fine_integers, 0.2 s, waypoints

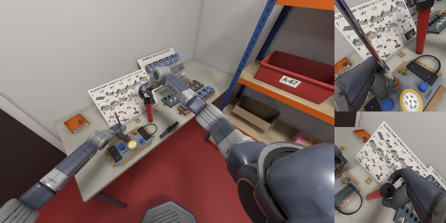R 698 -84 980, 0 0 -100, 81 59 0, 54, tips 15 12 125, 24 81 125, 6 81 125, -10 40 66, -21 39 60. L 583 94 834, 5 -34 -94, -100 -4 -4, 7, tips 17 -31 107, 18 -61 108, 7 -45 63, -10 -43 56, -22 -41 51. Base. Camera 110 -24 1499, 64 -21 -74, -31 -95 0
69830,-8448,97965,-14224,-28000,-21,5422,1486,1219,12459,2384,8141,12523,621,8141,12519,-1007,4029,6614,-2142,3890,5971,58271,9405,83446,20862,-20218,4082,703,1713,-3124,10654,1820,-6124,10843,666,-4530,6264,-987,-4302,5613,-2173,-4146,5072,0,0,0

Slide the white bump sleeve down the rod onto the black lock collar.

69857,-8501,97172,-14097,-28061,-13,5443,1498,1198,12459,2382,8158,12524,618,8145,12516,-1012,4029,6622,-2111,3892,5977,58294,10077,84166,20868,-20219,4102,1292,1713,-2624,10654,1820,-6524,10843,669,-4492,6285,-998,-4326,5604,-2120,-4105,5156,6,4,1
